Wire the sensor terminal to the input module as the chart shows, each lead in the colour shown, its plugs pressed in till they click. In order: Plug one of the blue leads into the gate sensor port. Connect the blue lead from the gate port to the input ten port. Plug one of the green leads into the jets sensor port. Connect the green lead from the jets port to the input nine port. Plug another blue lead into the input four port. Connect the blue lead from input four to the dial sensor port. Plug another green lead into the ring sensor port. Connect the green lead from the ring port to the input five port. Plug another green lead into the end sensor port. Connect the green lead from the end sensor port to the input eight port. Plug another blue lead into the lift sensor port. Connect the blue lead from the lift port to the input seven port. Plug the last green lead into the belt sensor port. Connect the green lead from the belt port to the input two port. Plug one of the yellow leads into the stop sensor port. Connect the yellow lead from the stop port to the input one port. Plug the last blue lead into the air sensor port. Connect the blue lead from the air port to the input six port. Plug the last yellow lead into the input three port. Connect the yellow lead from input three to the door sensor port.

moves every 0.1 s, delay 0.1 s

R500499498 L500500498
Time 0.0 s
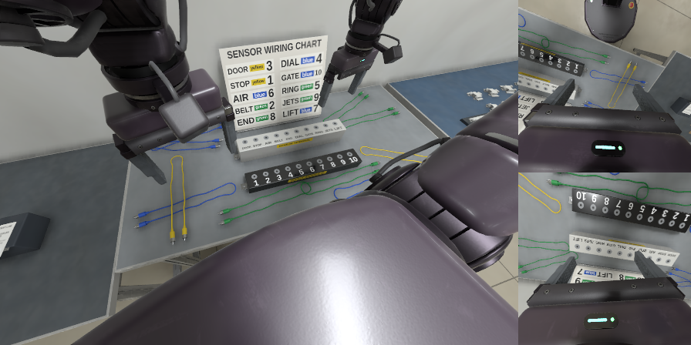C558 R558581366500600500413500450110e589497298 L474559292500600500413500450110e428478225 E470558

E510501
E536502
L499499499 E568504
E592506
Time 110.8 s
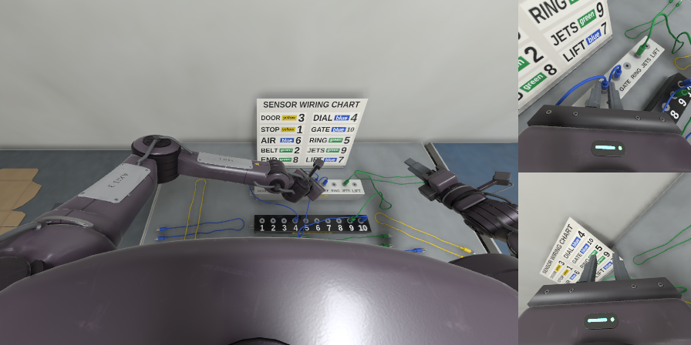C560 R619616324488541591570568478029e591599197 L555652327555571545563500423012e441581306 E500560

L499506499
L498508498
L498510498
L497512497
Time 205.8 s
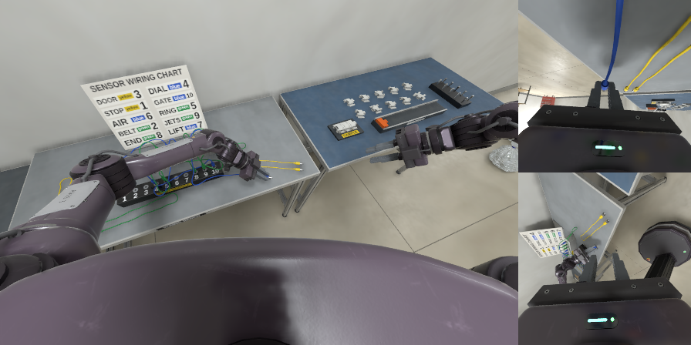C560 R589616332435573522553564445029e630548241 L507659339569572490517497599013e407582295 E500560

L470452499514505507500e469470495
L464457498517506510500
L460463498519507512500
L459471499520508513500
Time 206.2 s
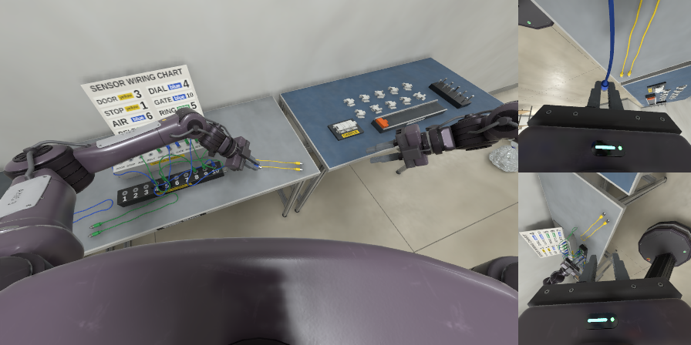C560 R589615332435573522553564445029e630548241 L493639339559581504526477594013e392569290 E500560

L458478499520508515500
L458483499520508516500
L459487499519509517500
L459491499517509518500
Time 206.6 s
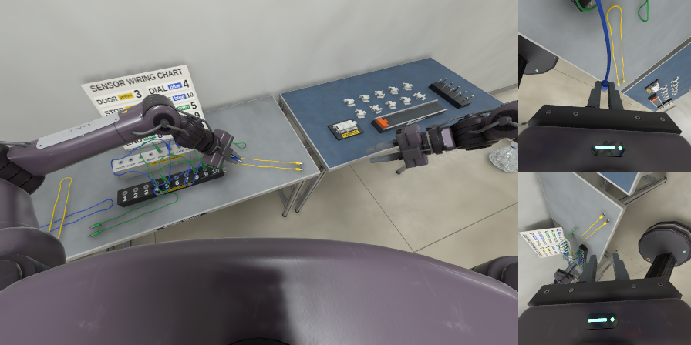C560 R589615332435573522553564445029e630548241 L477630339543588521542459581013e385562284 E500560

L459494500516509519500
L459497500516509519500
L458500499515509520500e490490484
L458503498513508521500e492493486
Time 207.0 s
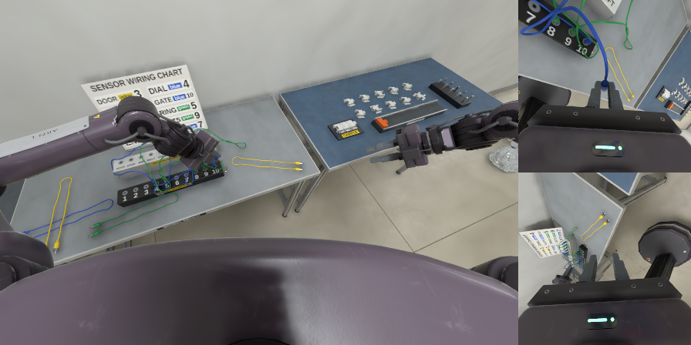C560 R589615332435573522553564445029e630548241 L459627339522589540564456563013e378558276 E500560

L459507498512508522500
L459512499511508523500
L458516500511508523500
L459523499509507522500
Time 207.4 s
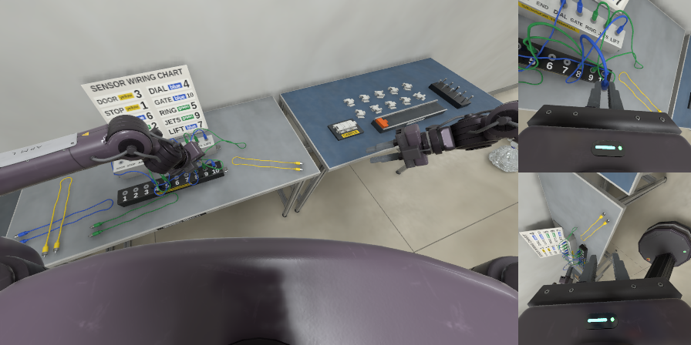C560 R589616332435573522553564445029e630548242 L441630339499583555584471546013e375556269 E500560

L461530498508506522500
L468536499506504518500
L475539499504503512500
L484535499502502506500e503505507
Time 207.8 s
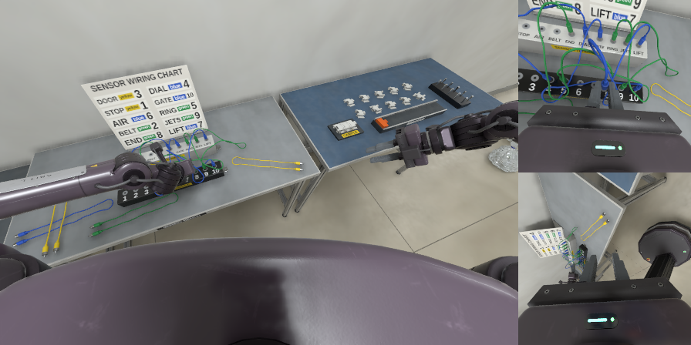C560 R589615332435573522553564445029e630548242 L425643339479573565593495536012e372559262 E500560

L492528499e505506511
L498516500501500500500
hold
hold
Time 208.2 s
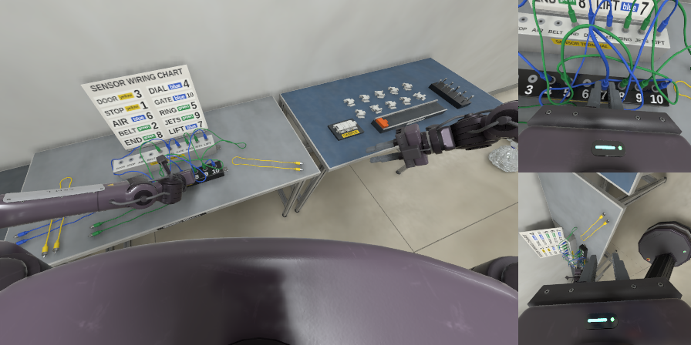C560 R589615332435573522553564445029e630548241 L421656339476571567594500534013e374561264 E500560

hold
hold
hold
hold
L500501499
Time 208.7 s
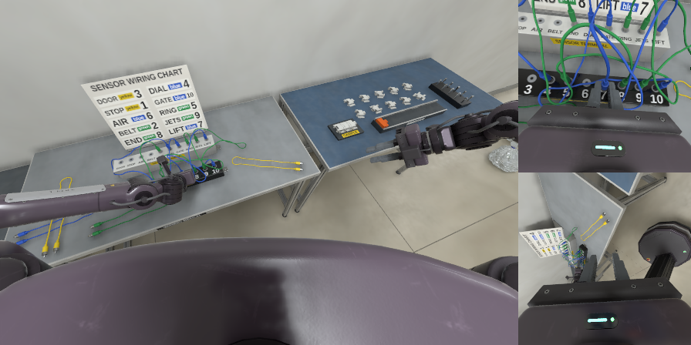C560 R589615332435573522553564445029e630548242 L421656339476571567594500534013e373561265 E500560

L500501499
hold
hold
L499503501
L498505504
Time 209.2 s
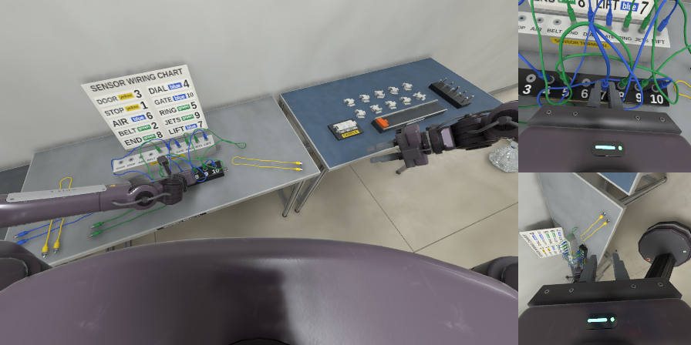C560 R589615332435573522553564445029e630548242 L421656339476571567594500534013e374561265 E500560

L497505506
L496505506
L497504504
L498503503
